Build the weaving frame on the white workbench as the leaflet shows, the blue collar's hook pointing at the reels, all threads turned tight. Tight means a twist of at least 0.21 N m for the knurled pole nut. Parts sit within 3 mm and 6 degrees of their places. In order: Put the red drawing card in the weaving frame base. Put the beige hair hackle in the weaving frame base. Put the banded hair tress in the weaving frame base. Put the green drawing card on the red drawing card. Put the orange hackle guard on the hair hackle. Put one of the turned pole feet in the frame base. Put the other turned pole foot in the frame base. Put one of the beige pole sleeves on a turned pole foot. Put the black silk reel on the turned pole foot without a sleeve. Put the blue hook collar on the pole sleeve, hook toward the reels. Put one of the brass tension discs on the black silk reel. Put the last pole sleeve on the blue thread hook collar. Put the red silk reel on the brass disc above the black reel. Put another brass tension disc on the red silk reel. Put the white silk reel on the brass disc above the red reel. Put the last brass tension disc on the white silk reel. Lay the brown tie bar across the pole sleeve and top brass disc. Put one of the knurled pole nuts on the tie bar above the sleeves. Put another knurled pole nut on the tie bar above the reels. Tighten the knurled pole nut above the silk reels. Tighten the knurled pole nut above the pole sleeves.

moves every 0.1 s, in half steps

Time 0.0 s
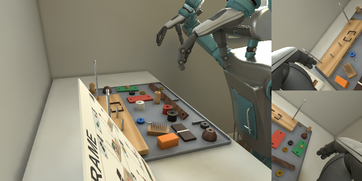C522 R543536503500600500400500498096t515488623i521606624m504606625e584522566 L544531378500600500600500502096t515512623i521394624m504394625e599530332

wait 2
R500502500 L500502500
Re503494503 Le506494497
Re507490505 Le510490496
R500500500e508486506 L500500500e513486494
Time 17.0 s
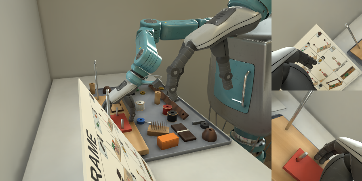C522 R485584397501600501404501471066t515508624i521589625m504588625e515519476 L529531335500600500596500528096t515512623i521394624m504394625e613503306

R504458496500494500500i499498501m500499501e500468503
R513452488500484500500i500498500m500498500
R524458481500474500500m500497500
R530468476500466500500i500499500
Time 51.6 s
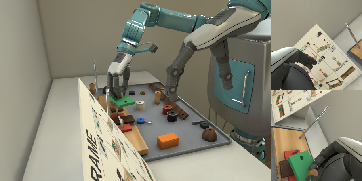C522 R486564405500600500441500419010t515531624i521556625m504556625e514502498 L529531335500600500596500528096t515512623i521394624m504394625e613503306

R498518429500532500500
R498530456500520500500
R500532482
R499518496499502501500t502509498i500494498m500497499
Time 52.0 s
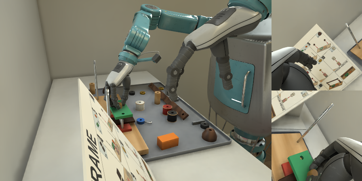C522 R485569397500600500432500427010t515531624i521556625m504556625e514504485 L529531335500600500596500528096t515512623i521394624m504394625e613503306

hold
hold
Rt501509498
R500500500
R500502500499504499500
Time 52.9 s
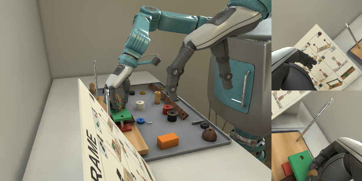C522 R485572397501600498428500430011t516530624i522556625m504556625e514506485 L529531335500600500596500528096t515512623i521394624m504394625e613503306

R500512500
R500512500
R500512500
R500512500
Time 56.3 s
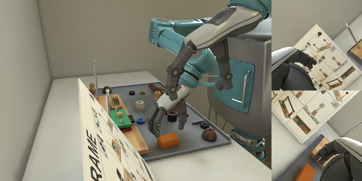C522 R523579375500600500408500460069t515505624i522589626m504588625e524517454 L529531335500600500596500528096t515512623i521394624m504394625e613503306

R499520501e500524500
R499538501500502500500e500546503
R499546501e501556501
R500538500e503550503
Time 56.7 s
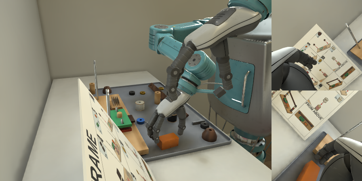C522 R523585376500600500408500461069t515505624i522589626m504588625e524525455 L529531335500600500596500528096t515512623i521394624m504394625e613503306

R500524500e503532503
hold
hold
R500500500
hold
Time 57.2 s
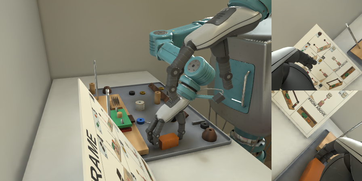C522 R523588376500600500408500461069t515505624i522589626m504588625e524529455 L529531335500600500596500528096t515512623i521394624m504394625e613503306

Rt500505500i499495500m500495500
hold
Rm500495500
Rt500504500i500495500m500495500
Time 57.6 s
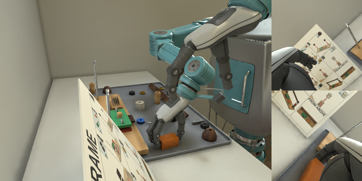C522 R523588376500600500408500461060t515509625i521584626m504583625e524529455 L529531335500600500596500528096t515512623i521394624m504394625e613503306

Rt500504500m500495500
Rt500504500i500495500m500495500
Rt500499500i500495500m501500500
Rt500501500i500499500m500499500
Rt500506500i500498500m500498500
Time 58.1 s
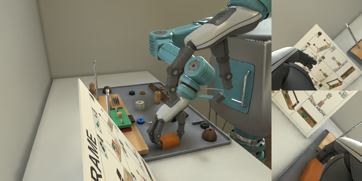C522 R523588376500600500408500461056t515510625i521580626m504580626e524529455 L529531335500600500596500528096t515512623i521394624m504394625e613503306

Rt500511499i500496499m500497499
Rt501512499i500494499m500496499
hold
R499490501t501511499i500493499m500495499
R497472506t500511499e495506510
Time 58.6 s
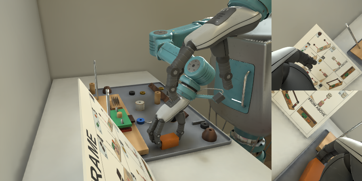C522 R523588376500600500408500461053t515512624i521580625m504580625e524528455 L529531335500600500596500528096t515512623i521394624m504394625e613503306

R491462514500492500500e487510525
R483464526500478500500e476512546
R474468537500468500500e468506563
R468470545500464500500
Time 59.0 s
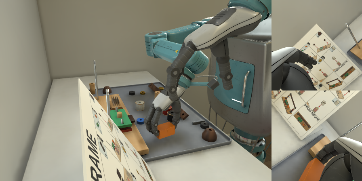C522 R520580380500600500414500449053t515512624i521580625m504580625e520530464 L529531335500600500596500528096t515512623i521394624m504394625e613503306

R465472548500464500500
R466474546500464500500
R466474546500464500500
R465474548500462500500
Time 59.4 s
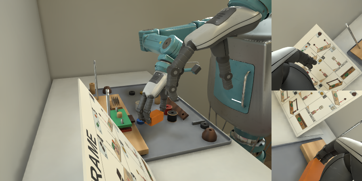C522 R513575390500600500430500429053t515512624i521580625m504580625e514528480 L529531335500600500596500528096t515512623i521394624m504394625e613503306

R465474548501462499500
R465476548501464499500
R465478548500464500500e497482565
R462480548500462500500
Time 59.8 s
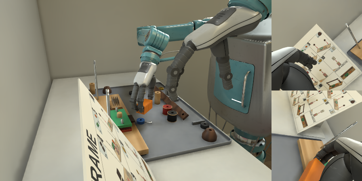C522 R507570399500600500448500414053t515512624i521580625m504580625e512525494 L529531335500600500596500528096t515512623i521394624m504394625e613503306

R459484547500462500500
R461486546500462500500
R461488546500464500500
R461490546501464499500
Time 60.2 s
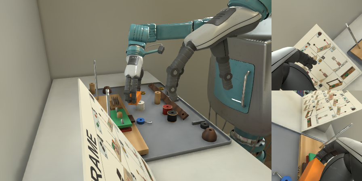C522 R498566408500600500473500404053t515512624i521580625m504580625e513524504 L529531335500600500596500528096t515512623i521394624m504394625e613503306

R458494546501462499500
R455494546500462500500
R455496546500462500500
R455498546501462501500
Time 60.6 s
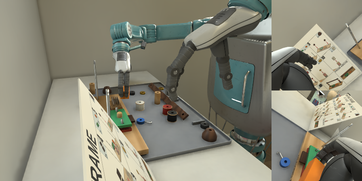C522 R488565419501600500502500400053t515512624i521580625m504580625e514525508 L529531335500600500596500528096t515512623i521394624m504394625e613503306

R457502542501464501500
R460506539501464501500
R470516530500472500500
R481526517500484500500
